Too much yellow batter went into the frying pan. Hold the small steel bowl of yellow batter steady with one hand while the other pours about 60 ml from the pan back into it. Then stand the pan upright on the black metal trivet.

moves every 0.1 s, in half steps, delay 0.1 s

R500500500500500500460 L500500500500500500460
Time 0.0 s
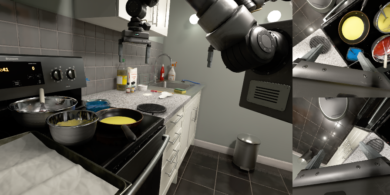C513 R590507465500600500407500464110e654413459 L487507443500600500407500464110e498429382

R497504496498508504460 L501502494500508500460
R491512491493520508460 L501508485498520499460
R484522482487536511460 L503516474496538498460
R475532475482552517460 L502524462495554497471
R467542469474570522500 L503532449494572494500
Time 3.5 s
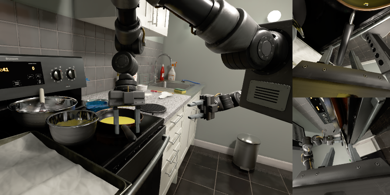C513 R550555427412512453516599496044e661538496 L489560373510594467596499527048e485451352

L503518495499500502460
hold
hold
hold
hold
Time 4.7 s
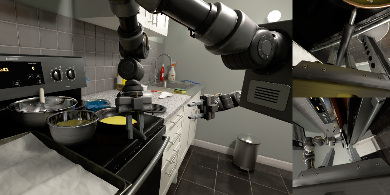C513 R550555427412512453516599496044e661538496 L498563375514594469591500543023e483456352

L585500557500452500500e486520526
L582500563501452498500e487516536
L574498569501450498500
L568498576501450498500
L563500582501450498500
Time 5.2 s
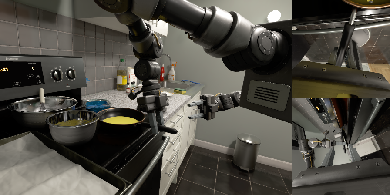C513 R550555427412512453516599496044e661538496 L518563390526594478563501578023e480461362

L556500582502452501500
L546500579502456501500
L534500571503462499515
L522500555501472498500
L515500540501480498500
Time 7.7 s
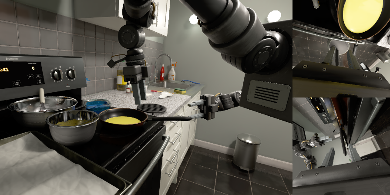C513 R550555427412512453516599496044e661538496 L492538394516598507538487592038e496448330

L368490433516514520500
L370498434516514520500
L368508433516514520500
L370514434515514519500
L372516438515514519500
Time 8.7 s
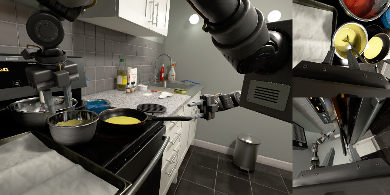C513 R550555427412512453516599496044e661538496 L439541368495595530560479577038e498454321

L481502490
hold
hold
L500498500
hold
hold
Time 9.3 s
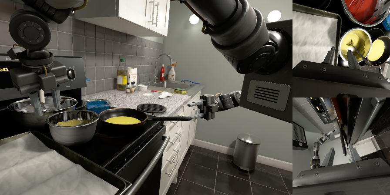C513 R550555427412512453516599496044e661538496 L434541365493594532562479576038e497455322

R489500492 L496506500
R476502485 L493514501
R460506474 L490524501
R447510467 L488532505
R438512460500502500500 L492534507
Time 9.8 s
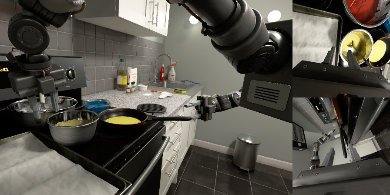C513 R545556423412512453516599496044e657539494 L432544365493594532562479576038e496457322

R432510457 L495532509
R433510459 L497528510
R438508464 L499528511
R444508470e447500460 L499528511
R449506472e452498463 L500528509
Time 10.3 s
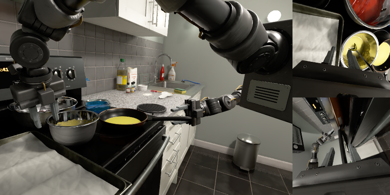C513 R527558413412512454515599496044e640542481 L431553368493594532562479576038e493462324

R460506478e462498470 L498524508
R470504484 L499518506
R484502491 L500510504
hold
R500500500
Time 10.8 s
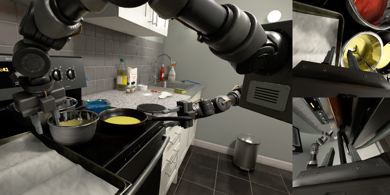C513 R521559409412512454515599496044e634542476 L430557369493594532562479576038e491465325

R500500500500502500460 L502500501500500500462
R500500500500502500460
R500500500500500500460
R502500501500500500463
hold
L501498498
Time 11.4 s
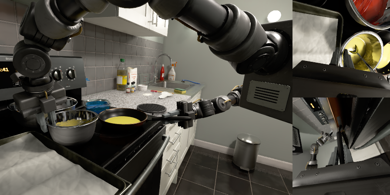C513 R521560409412512454516599496016e634542476 L430557369493594532562479576011e491465325

hold
hold
hold
hold
hold
R501494498
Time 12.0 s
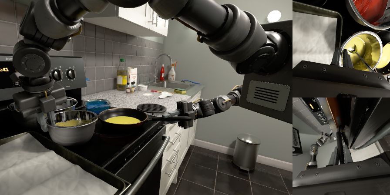C513 R521560410412513455517598496015e634542476 L430557369493594532562479576011e491465325

L503498499
hold
hold
R504484502
R504472505 L504498502
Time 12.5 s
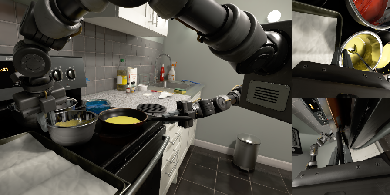C513 R521560409412514455517598496015e634542476 L431557369493594532562479576011e491465325

R507454508 L511498508
R509444509 L524498520
R510428510 L536498531
R509420512 L547498539
R509408516502498508500e500446534 L551498544
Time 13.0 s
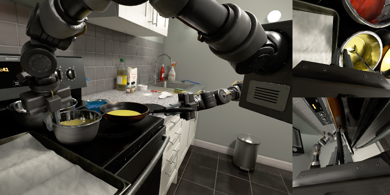C513 R522550411412515455519598495015e634536481 L434557372493594532562479576011e492464324

R507404524507496508500e500432538 L555498546500500500500
R498414538517490511500e500422538 L554498547
R487434554525486513500e500422534 L554498547
R477464563529484513500e498434524 L554498547
R473488563530488512500e495448513 L554498547
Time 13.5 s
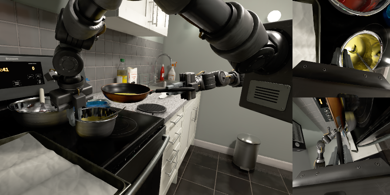C513 R522531418415517450516599505015e633518490 L447557383492595532561480576011e494463322

R472506555528488511500e493462505 L554500547
R476512548526490512500e493476501 L554498547
R481516540521490511500e492484498 L553498545
R483514536519494510500 L550498543
R489512528513496509500 L540498535
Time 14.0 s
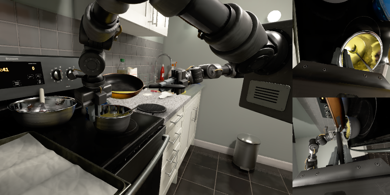C513 R516532431420524444510596527015e631508491 L459557394492594532562479576011e493464323

R491506520510498507500 L531498526
R497502510506498510500 L519498515
hold
R502496501
hold
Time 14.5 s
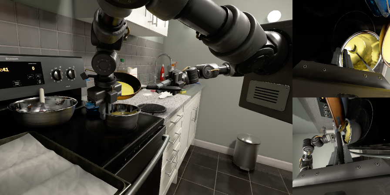C513 R514534435421526444506593535015e630506490 L465557400493594532562479576011e491466325

R502494501500500509500
hold
R503496499
hold
R501496498502500505500
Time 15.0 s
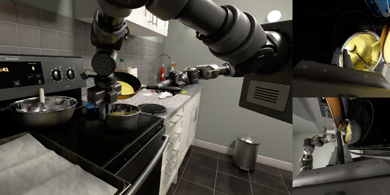C513 R514534436421525444505594535015e630507491 L465557400493594532562479576011e491466325

R501496498507500508500
R502498496510500510500
R503498495517500511500
R503500495519500510500
R503498495521500511500
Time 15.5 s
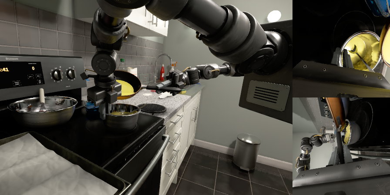C513 R514535435420527446503591541015e630505491 L465557400493594532562479576011e491466325

R503500495523500512500
R505498496523500512500
R505498496523500512500
R505498496520500513500
R502498496517500511500
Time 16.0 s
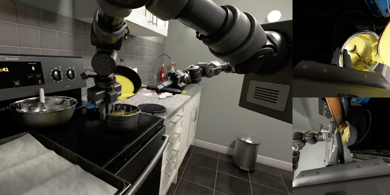C513 R514536434419533452499582557015e629500490 L465557400493594532562479576011e491466325

R502498496513500509500
R502496496510500507500
hold
R502494501
R502496501501500507500
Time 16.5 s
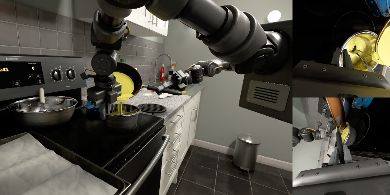C513 R514536433418535456497576565015e628498490 L465557400493594532562479576011e491466325

hold
hold
R503496499503500506500
R504496497509500509500
R503496495512500511500
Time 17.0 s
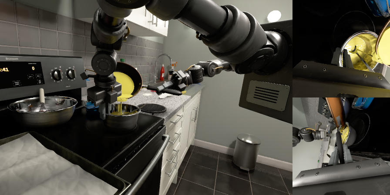C513 R514536433417535456497575566015e628498490 L465557400493594532562479576011e491466325

R504496493515500510500
R503496495518500510500
R503496495518500510500
R502496496515498510500e493478496
R502496496510498510500e496482498
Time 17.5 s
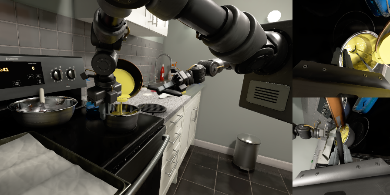C513 R515536432416537461494566575015e627495489 L465557400493594532562479576011e491466325

Re500490500
Re502504501
Re501506503
Re504510502
Re500508500
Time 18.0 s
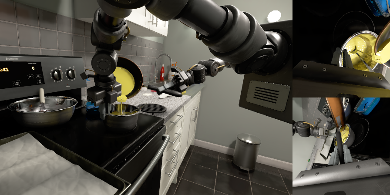C513 R515536432415537462492563578015e626492489 L465557400493594532562479576011e491466325

R502494501502500505500e501506503
R502496501e503506504
Re504510502
hold
hold
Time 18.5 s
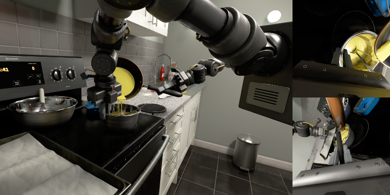C513 R515536432415537462492562578015e626492489 L465557400493594532562479576011e491466325

hold
R502496501495500504500
R502494501490500501500
R501494503484500500500
R500494504479500500500
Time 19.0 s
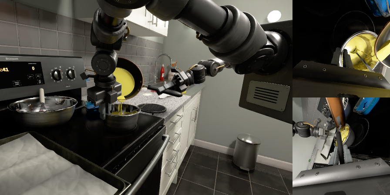C513 R515536432416537461493565576015e627493489 L465557400493594532562479576011e491466325

R499494506472500496500
R500492509467500494500
R500490509464500494500
R499490511462502495500
R499490511462502495500
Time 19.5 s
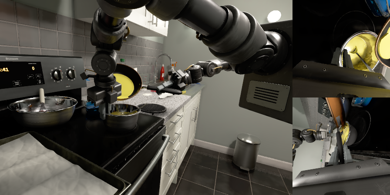C513 R514536434419533451500583556015e629500490 L465557400493594532562479576011e491466325

R497488510463500493500
R499486506463500493500
R501486507464500494500 L499498497
R510486515466504495500 L491498491
R524486527468506496500 L481498481
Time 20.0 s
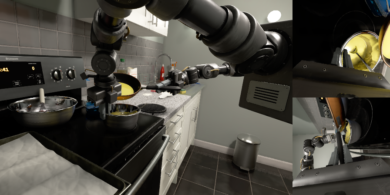C513 R514534436422525443508595530015e630507490 L465557400493594532562479576011e491466325

R551482548470514497500 L469498469
R576486566474520502500 L462498461
R592492577478524502500 L458498457
R595504576483522502500 L454498455
R590522574487520502500 L451498453
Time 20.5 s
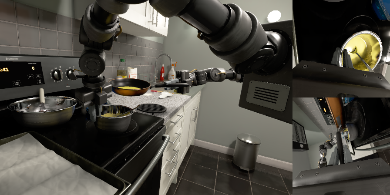C513 R526532448415516450516599505015e647515500 L457557393493594533562478576011e493464323

R587540570493520505500 L448498454
R581554564497520505500e600540518 L449500452
R573560558500520504500e588536509 L451498453
R556560544500514504500e566538499 L451498453
R539564528501510503500e547546489 L451498453
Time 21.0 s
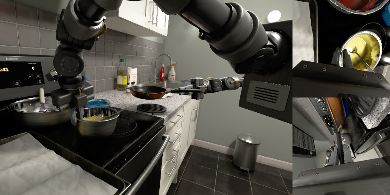C513 R546542465407514465516599496015e671524506 L445557382494594533562478576011e494463322

R518556512e521538486 L451500455
R506550506503502504500e510534485 L455500457
R502540501e502528488 L462500466
R502528501e501524489 L473500474
R503516499e502516492 L485498485
